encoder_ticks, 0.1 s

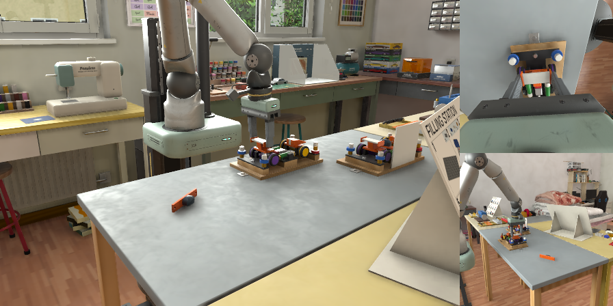R joints 47 27 57 124 -26 43 -65, 441 25 92, 0 9 -100, -100 -1 0, 58. Torso joints 465. Camera 1189 -623 373, -77 56 -31, 58 81 0
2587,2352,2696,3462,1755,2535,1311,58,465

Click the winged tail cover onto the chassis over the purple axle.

2579,2357,2687,3464,1747,2528,1317,48,465
